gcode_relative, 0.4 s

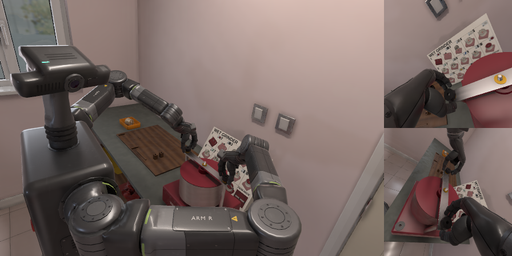R 502 -107 287, 0 -1 -100, 31 95 -1, 39, tips 15 20 125, 24 74 126, 6 73 126, -10 40 66, -22 39 59. L 497 146 288, 1 0 -100, -97 -23 -1, 38, tips 15 -20 125, 24 -73 125, 6 -73 125, -10 -40 66, -21 -39 60. Base. Camera -46 -549 812, 56 71 -43, 80 -59 8

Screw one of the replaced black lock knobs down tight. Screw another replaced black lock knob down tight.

T1 G91 G1 X0.4 Y-0.6 Z-1.0 A0.2 B-0.1 C46.6 S26.9
T1 M100 (thumb) -0.1 6.6 0.1
T1 M100 (index) 0.0 -6.6 0.0
T1 M100 (middle) 0.0 -5.9 0.0
T2 G91 G1 X0.0 Y-0.6 Z0.2 A0.0 B0.3 C46.4 S27.5
T2 M100 (thumb) 0.3 -6.4 0.0
T2 M100 (index) 0.0 5.6 0.0
T2 M100 (middle) 0.0 5.1 0.0
